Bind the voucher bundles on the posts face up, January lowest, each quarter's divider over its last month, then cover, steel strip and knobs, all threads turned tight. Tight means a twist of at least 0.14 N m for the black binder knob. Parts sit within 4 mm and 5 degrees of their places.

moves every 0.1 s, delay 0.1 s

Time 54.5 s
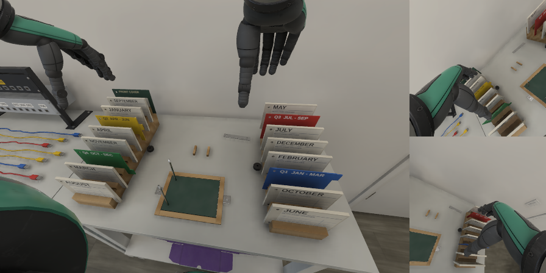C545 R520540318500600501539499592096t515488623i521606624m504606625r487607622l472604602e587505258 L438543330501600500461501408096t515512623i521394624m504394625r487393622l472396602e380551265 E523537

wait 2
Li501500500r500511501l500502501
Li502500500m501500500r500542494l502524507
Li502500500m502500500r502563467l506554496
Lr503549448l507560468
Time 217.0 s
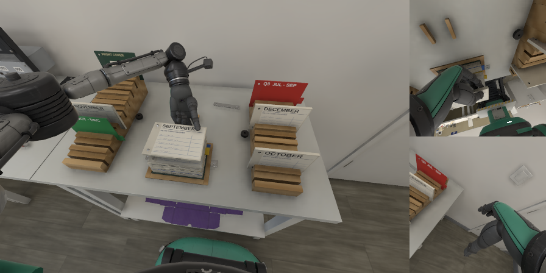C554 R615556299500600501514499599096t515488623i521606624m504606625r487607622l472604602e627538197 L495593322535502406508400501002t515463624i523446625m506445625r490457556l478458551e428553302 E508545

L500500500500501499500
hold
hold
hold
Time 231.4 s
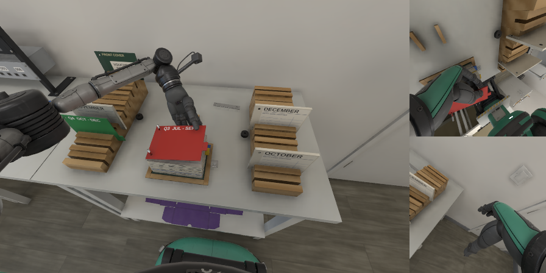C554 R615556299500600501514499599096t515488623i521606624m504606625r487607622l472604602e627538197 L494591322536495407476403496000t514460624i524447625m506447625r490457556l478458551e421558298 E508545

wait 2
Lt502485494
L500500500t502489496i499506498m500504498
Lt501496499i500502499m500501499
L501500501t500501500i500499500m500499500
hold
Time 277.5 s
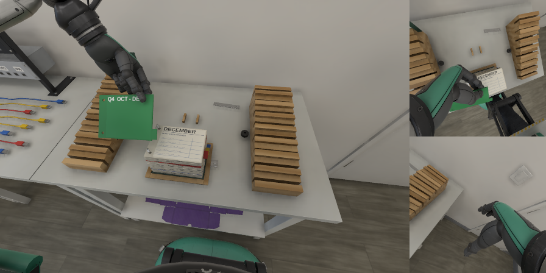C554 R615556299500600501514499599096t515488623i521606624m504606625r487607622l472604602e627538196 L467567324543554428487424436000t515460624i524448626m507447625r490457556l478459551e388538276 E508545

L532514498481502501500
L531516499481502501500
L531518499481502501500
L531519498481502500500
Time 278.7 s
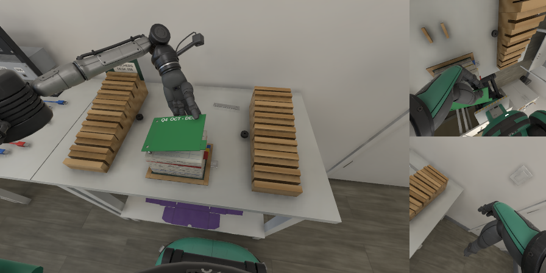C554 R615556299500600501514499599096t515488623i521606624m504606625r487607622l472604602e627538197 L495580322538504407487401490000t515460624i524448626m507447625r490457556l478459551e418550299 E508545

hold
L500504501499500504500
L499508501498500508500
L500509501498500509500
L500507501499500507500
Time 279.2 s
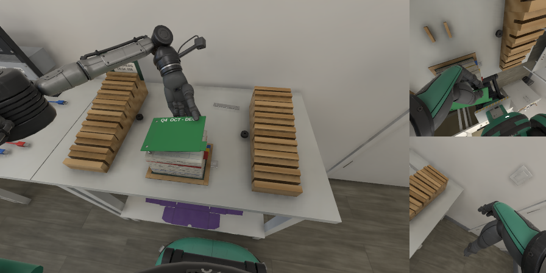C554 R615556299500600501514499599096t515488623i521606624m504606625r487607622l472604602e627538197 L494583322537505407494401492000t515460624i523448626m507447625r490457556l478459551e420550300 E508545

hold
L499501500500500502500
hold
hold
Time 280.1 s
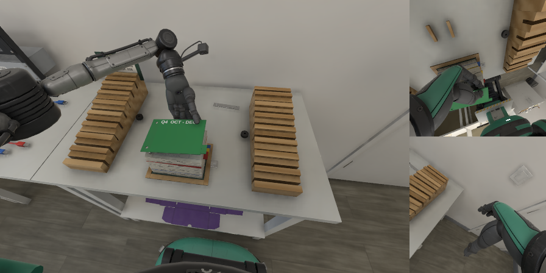C554 R615556299500600501514499599096t515488623i521606624m504606625r487607622l472604602e627538197 L495586322537507407499400492000t515460624i523448626m507447625r490457556l478459551e421550300 E508545

L498501501499499493500
L498501500499499493500
L499500499499499493500
L499499499499499493500
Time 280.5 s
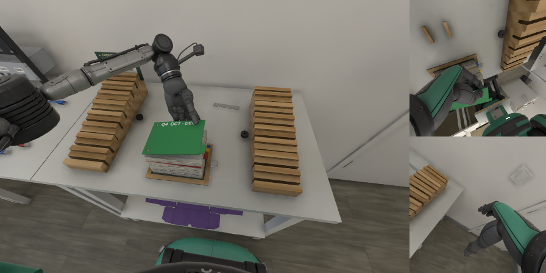C554 R615556299500600501514499599096t515488623i521606624m504606625r487607622l472604602e627538197 L494586322538502408490401494000t515460624i524448626m507447625r490457556l478459551e420552299 E508545

L499500500499500495500
L500500500499501497500
L501500500500502498500
L500500500i499506497
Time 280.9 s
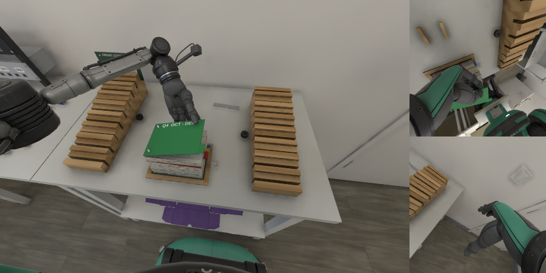C554 R615556299500600501514499599096t515488623i521606624m504606625r487607622l472604602e627538197 L494586322538498407483402495000t515460624i523448626m507447625r490457556l478459551e419554299 E508545

hold
hold
L500499500499500498500t501490497i499504499m499506498
L500500500499500497500t501493498i499503499m499505498
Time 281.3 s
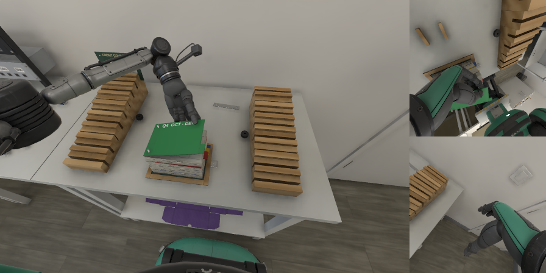C554 R615556299500600501514499599096t515488623i521606624m504606625r487607622l472604602e627538197 L494586322537498407482402495000t515460624i524448625m507447625r490457556l478459551e420554299 E508545

L500500499499500496500t501494498i499503499m499504498l500500501
L500500499500500497500t501495498i499502499m500503498r500500501
Lt501496499r500501502l501501502
Lt501496499m500502499r500501503l501501503
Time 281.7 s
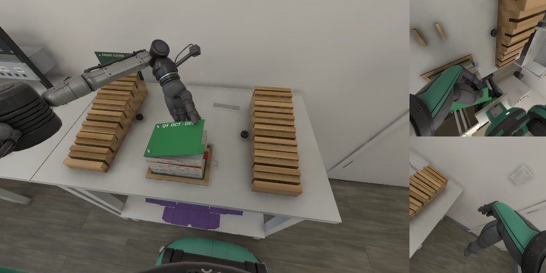C554 R615556299500600501514499599096t515488623i521606624m504606625r487607622l472604602e627538197 L494586322537496407478403496000t515461624i524447625m506447625r490457557l478459551e419555298 E508545

Lt501497499i500502500r500501503
Lr500501503l500500502
L500500504501500500500m500501499l500501502
L503499522507500499500r500501502
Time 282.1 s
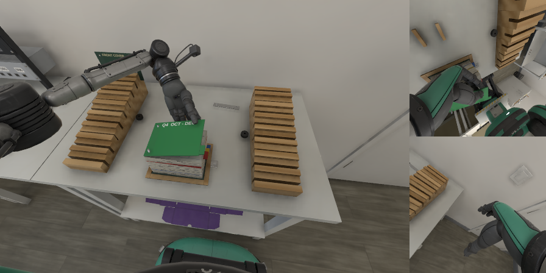C554 R615556299500600501514499599096t515488623i521606624m504606625r487607622l472604602e627538197 L494586322537496407478403495000t515462624i524448626m506447625r490459561l478460555e419555298 E508545

L505497539515500498500t500498500i499501500m500501500r500500501
L500492532518499498500t500499500i500501500m500501500r500500499l500499500
L494487513519498499500t500505501i500494500m500496501r500500501l500500501e480484497
L488483502519498499500t500509500i500490499m500491500r500500502l500500502
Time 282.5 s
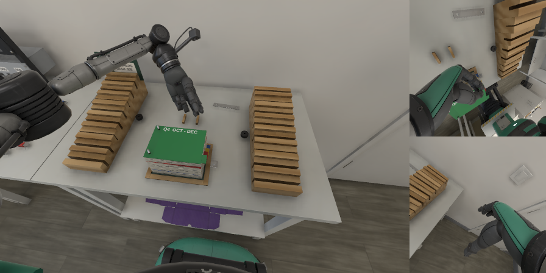C554 R615557299500600501514499599096t515488623i521606624m504606625r487607622l472604602e626538196 L494585334538513408476406476000t515460624i524448626m507447625r490459561l478460556e424552301 E508545

L486483501519498499500t500507500i500491500l501501503
L486483504519497499500t500503500i500495500r500500502
L486484508519497500500r500500502
L483484512518497500500l500500501
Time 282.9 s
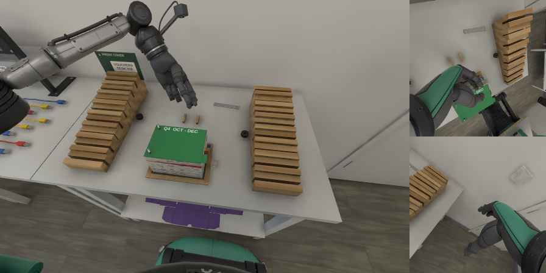C554 R615556299500600501514499599096t515488623i521606624m504606625r487607622l472604602e627538197 L489578335541538417476417450014t515468624i524439626m507439625r490459564l479461559e412546297 E508545

L480484517518497500500r500501501
L474483526518497499500r500501501
L470483534518497499500
L468484539517497500500e493488496
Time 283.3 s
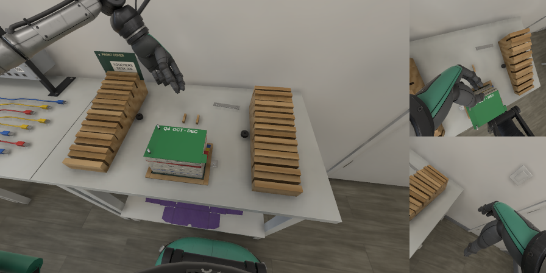C554 R615556299500600501514499599096t515488623i521606624m504606625r487607622l472604602e627538197 L479572345544558432479433429014t515468624i524439625m507439625r490460566l479461559e404542292 E508545

L469484539517496500500
L469484538517496500500
L468484538517497500500
L468484539517497500500
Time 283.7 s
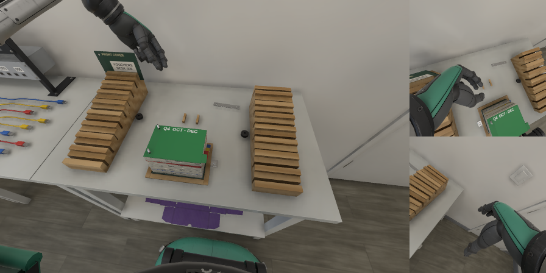C554 R615556299500600501514499599096t515488623i521606624m504606625r487607622l472604602e627538197 L466566362548572450483452414014t515468624i524439625m507439625r490460566l479461559e401538290 E508545

L469485539517497500500
L469486538517496500500
L468487537517496500500
L468492531518496500500
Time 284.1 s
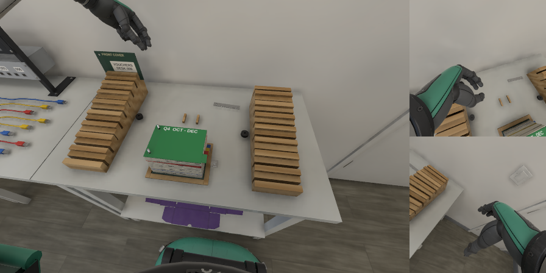C554 R615556299500600501514499599096t515488623i521606624m504606625r487607622l472604602e627538196 L453560379549582471487474404014t515468624i524439625m507439625r490460566l479461559e402536291 E508545

L469500524518497500500
L470510515519497500500e480508483
L472516508518496500500
L475518503516496500500
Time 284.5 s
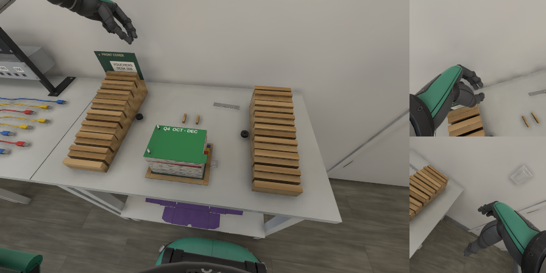C554 R615556299500600501514499599096t515488623i521606624m504606625r487607622l472604602e626538196 L440562389550587496492500400014t515468624i524439625m507439625r490460566l479461559e397538287 E508545

L480516501514497499500
L489510500
L497504500503500500500
hold
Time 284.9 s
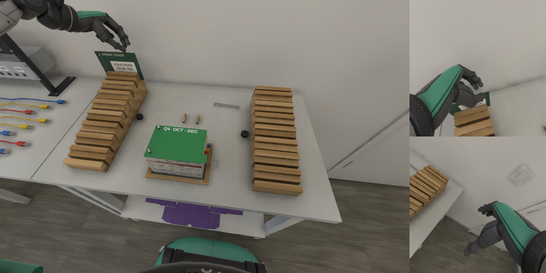C554 R615556299500600501514499599096t515488623i521606624m504606625r487607622l472604602e627538197 L433567390550586511496516401014t515468624i524439625m507439625r490460566l479461559e390542279 E508545

hold
hold
hold
L500507499
L501515498500499499500
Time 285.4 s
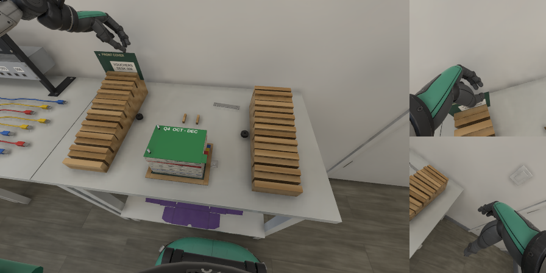C554 R615556299500600501514499599096t515488623i521606624m504606625r487607622l472604602e627538197 L433567390550586512495516401014t515468624i524439625m507439625r490460566l479461559e390542279 E508545

L501520499
L500517500
L500511500
hold
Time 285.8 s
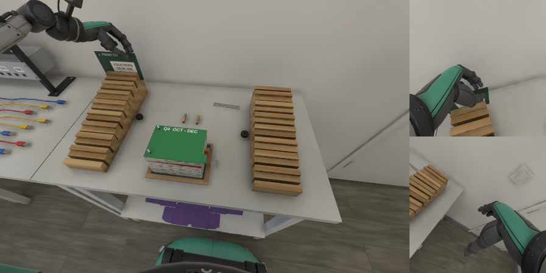C554 R615556299500600501514499599096t515488623i521606624m504606625r487607622l472604602e627538197 L433574390550586512496516401014t515468624i524439625m507439625r490460566l479461559e390544278 E508545

hold
Lt500497500i500503500m500502500
Lt500495500i500505500m500505500
Lt500495500i500506500
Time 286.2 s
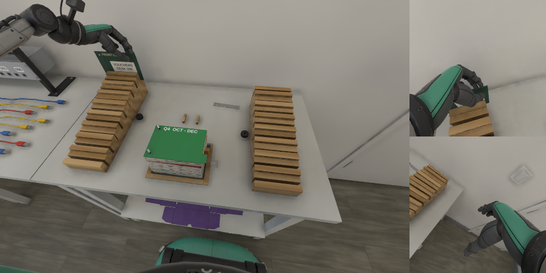C554 R615556299500600501514499599096t515488623i521606624m504606625r487607622l472604602e627538197 L433575390550586512496516401011t515466625i524440626m507440625r490460566l479461559e390544278 E508545

Lt500495500i500506500m500505500
Lt500495500i500506500m500505500
Lt500495500m500505500
Lt500497499i499503499m500501500
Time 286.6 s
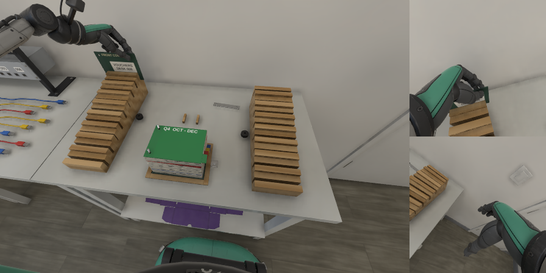C554 R615556299500600501514499599096t515488623i521606624m504606625r487607622l472604602e627538197 L433575390550586512496516401000t515461625i525446626m507446626r490460566l479461559e390544278 E508545

Lt500491497i498505498m499503498r500499499l500500499
Lt501486494i498507496m499505496r500500497l501500497
Lt501485494i498508496m499506496
Lr500500497l501499497
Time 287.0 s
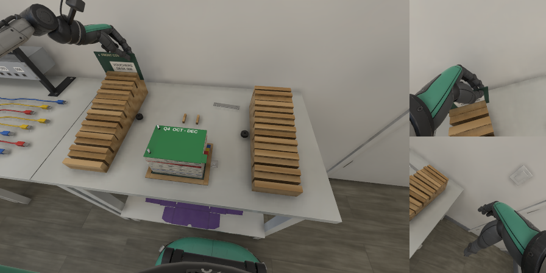C554 R615556299500600501514499599096t515488623i521606624m504606625r487607622l472604602e627538197 L433575390550586512496516401000t515460624i524447626m506446625r490460564l479461557e390544278 E508545

Lr500500497
Lt502487495i498508497r500500497l500500498
Lr500500497l500500498
L500500500
Lr500499497l500499498
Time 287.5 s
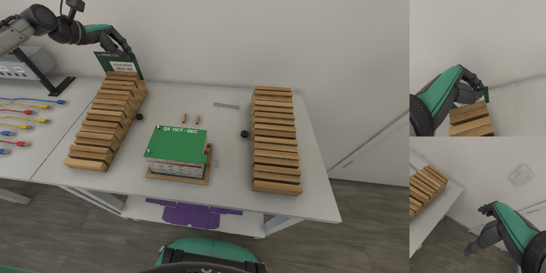C554 R615556299500600501514499599096t515488623i521606624m504606625r487607622l472604602e627538197 L433575390550586512496516401000t515460624i524447625m506446625r491460559l479460554e390544278 E508545

L500498500
L500486500
L500472500499500500500m500505498r499499499l500499499
L499464500494500501500
L500463501489501501500
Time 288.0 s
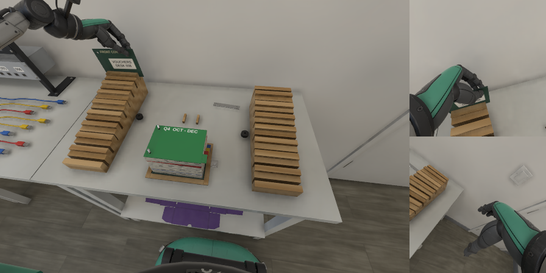C554 R615556299500600501514499599096t515488623i521606624m504606625r487607622l472604602e627538196 L433569390550586512496516401000t515460624i524447625m506446625r490459557l479459552e390543278 E508545

L503467500485502501500r500498499e520480524
L506473497482502502500
L512482488480501502500
L520491480480501502500
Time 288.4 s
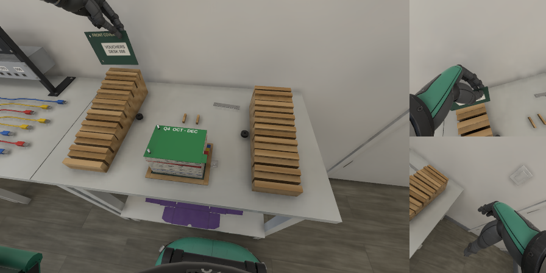C554 R615556299500600501514499599096t515488623i521606624m504606625r487607622l472604602e627538196 L434556388549587493494495400000t515460624i524447625m506446625r490457556l478458551e397536287 E508545

L527500472480502502500
L531506468480502501500
L533510465480502501500
L533510465480502501500
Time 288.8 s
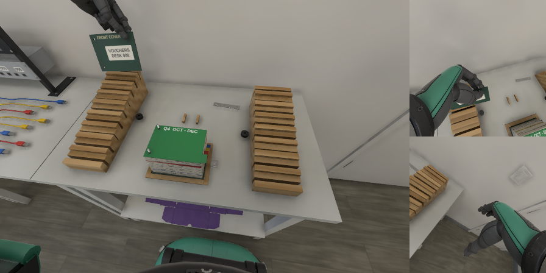C554 R615556299500600501514499599096t515488623i521606624m504606625r487607622l472604602e627538197 L445555377548582467492467406000t515460624i524448625m506446625r490457556l478458551e402533291 E508545

L534510465480502501500e506500504
L534510465480502501500e507500505
L533511465480502501500
L533512466480502501500i498506498m499507496
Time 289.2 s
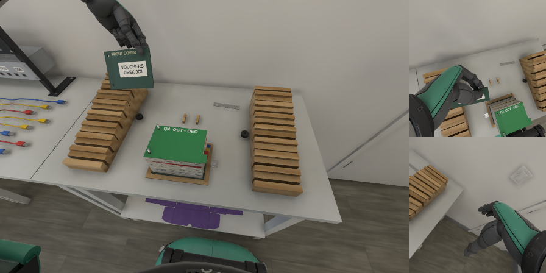C554 R615556299500600501514499599096t515488623i521606624m504606625r487607622l472604602e627538197 L459559362545570445491442419000t515460624i524448625m506446625r490457556l478458551e404533292 E508545

L532514467480502501500
L531515468480502501500
L529516469480502501500
L528517470480502501500
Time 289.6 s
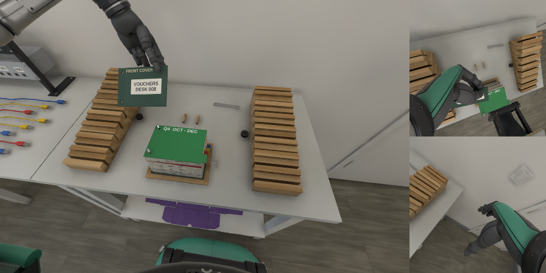C554 R615556299500600501514499599096t515488623i521606624m504606625r487607622l472604602e627538197 L472564347543552426490421439000t515460624i524448625m506446625r490457556l478458551e408537295 E508545

L528518471480502501500
L528518471480502501500e514512506
L527518471480501501500e513512505
L526518471481501501500
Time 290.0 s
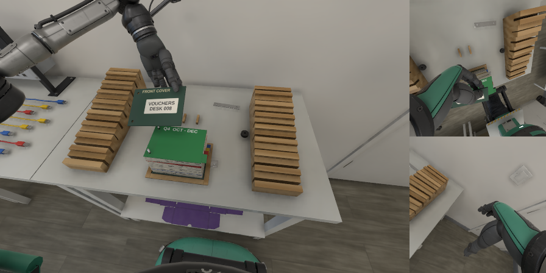C554 R615556299500600501514499599096t515488623i521606624m504606625r487607622l472604602e627538197 L484571334540529413490407465000t515460624i524448625m506446625r490457556l478458551e414542298 E508545

L524517474483502501500
L519514479486501501500
L511508488491501500500
hold
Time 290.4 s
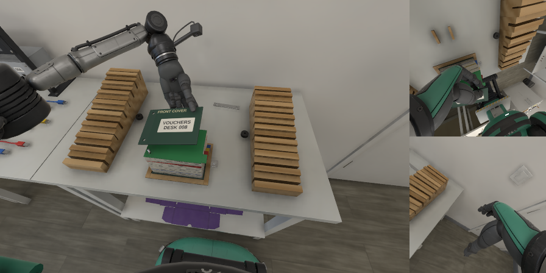C554 R615556299500600501514499599096t515488623i521606624m504606625r487607622l472604602e626538197 L494577323538507408490401489000t515460624i524448625m506446625r490457556l478458551e419548299 E508545

L500500499500500500500
hold
hold
hold
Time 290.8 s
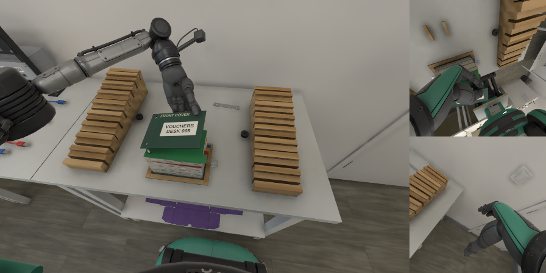C554 R615556299500600501514499599096t515488623i521606624m504606625r487607622l472604602e627538197 L495578322537504407490401492000t515460624i524448625m506446625r490457556l478458551e419549300 E508545

L499504500499500502500
L499508500498499504500
L500511500498499505500
L500510500498499505500
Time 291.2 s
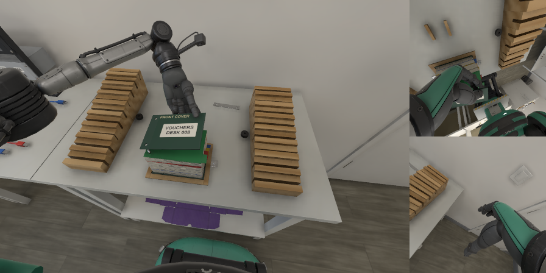C554 R615556299500600501514499599096t515488623i521606624m504606625r487607622l472604602e627538197 L495580322538504408494400493000t515460624i524448625m506446625r490457556l478458551e420550300 E508545

L500510499498499505500
L499510499498500504500
L499507500498500499500
L499503500498500494500
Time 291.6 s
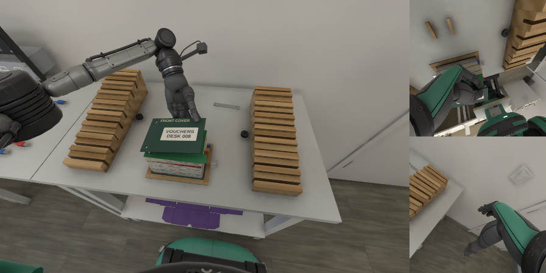C554 R615556299500600501514499599096t515488623i521606624m504606625r487607622l472604602e627538197 L494584322538503408500400496000t515460624i524448625m506446625r490457556l478458551e422551300 E508545

L498501500499499491500
L498500500499499491500
L499500500499500494500
L500500500499501497500
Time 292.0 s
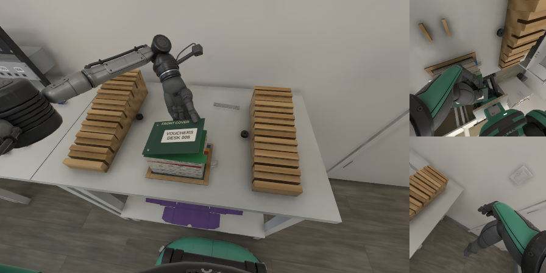C554 R615556299500600501514499599096t515488623i521606624m504606625r487607622l472604602e627538197 L494585322539497408488401498000t515460624i524448625m506446625r490457556l478458551e420554299 E508545

hold
L500499499500501499500
hold
hold
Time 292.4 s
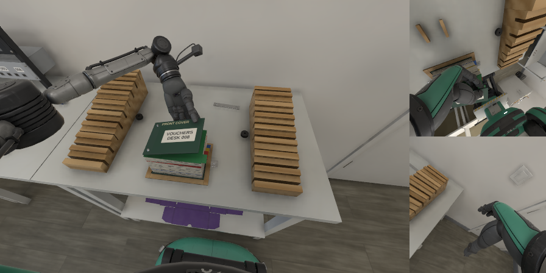C554 R615556299500600501514499599096t515488623i521606624m504606625r487607622l472604602e626538197 L494584322538496408486401499000t515460624i524448625m506446625r490457556l478458551e421554299 E508545

L500500500
Li498507497
Lt502488496m500505498
L500500500499500498500t502491497i499505498m501504498
L500500500499500497500t502493498i499503499m501503499
L500501500499500496500t502494498m500502499r500500501
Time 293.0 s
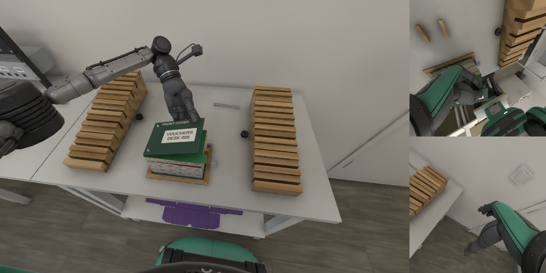C554 R615556299500600501514499599096t515488623i521606624m504606625r487607622l472604602e627538197 L494585322538495407485401499000t514460624i524448625m506446625r490457556l478458551e421555299 E508545

L500500500500500497500t501495498i499502499r500501502l500500501
L500500500500500498500t501496499m500501499r500501503l501501502
Lt501496499m500501500r500501503l501501503
Lt501497499i500502500
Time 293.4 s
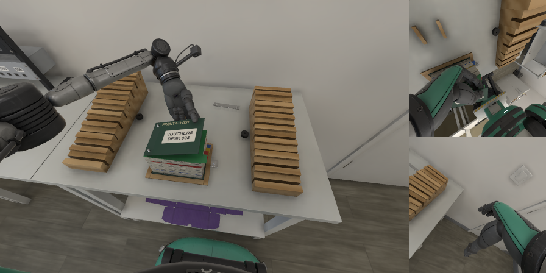C554 R615556299500600501514499599096t515488623i521606624m504606625r487607622l472604602e627538197 L494585322537493407480402500000t515461624i523447625m506445625r490458558l478459552e421556298 E508545

Lr500501502l500501502
L501499503501500500500r500501502
L503498522508500499500l500500501
L506495540514500498500t501498499i500501499e526484513
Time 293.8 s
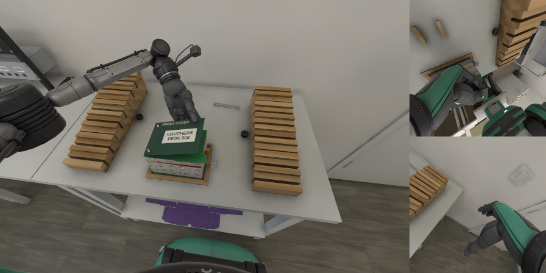C554 R615556299500600501514499599096t515488623i521606624m504606625r487607622l472604602e627538197 L494585323537493407480402499000t515462624i524447626m507445625r490459561l479460555e421556299 E508545

L506484537514500498500t500499500i500501500m500501500
L504473523511500499500t500505501i500494500m500496500r500500501l500501501
L501469513509500499500t500510500i500488500m500491500r500500502l500500502
L501473509507500499500t500515500i500483500m500486500l500500502
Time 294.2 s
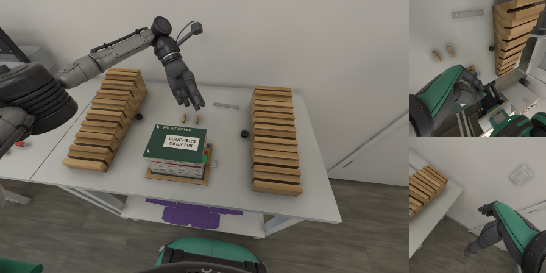C554 R615556299500600501514499599096t515488623i521606624m504606625r487607622l472604602e626538196 L496579336537508408478404482000t515461624i524447626m506445625r490459562l478460556e429548303 E508545

L501484505i500488500m500489500r500500502
L501494502r500500502l501500501
Lt500502500l501500501
Lr500501501
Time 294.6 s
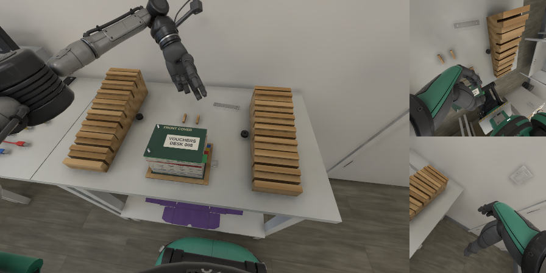C554 R615556299500600501514499599096t515488623i521606624m504606625r487607622l472604602e627538197 L496572339537514408477406476029t515475624i524431625m506431625r490459564l478460558e429545304 E508545

Lr500501501l500501501
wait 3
Lt500501501i500498501
Lt500508502i499489502m499507496
Lt500521502i496476502m499521478
